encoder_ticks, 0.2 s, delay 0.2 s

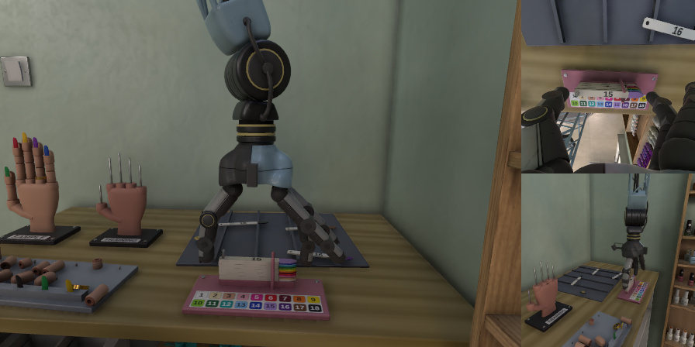R joints 47 40 -16 120 25 23 23, 335 -477 69, -1 0 -100, -26 -97 0, 138, tips 0 -82 176, 30 125 157, 0 80 178, -30 125 157. Torso joints 541. Base. Camera -134 -397 284, 97 -18 -18, -18 -98 0
2580,2506,1872,3415,2328,2309,2312,138,0,-82,176,30,125,157,0,80,178,-30,125,157,541,0,0,2048

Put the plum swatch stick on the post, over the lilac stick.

2564,2509,1845,3363,2319,2364,2342,132,0,-80,176,30,125,158,0,78,178,-30,124,157,541,0,0,2048
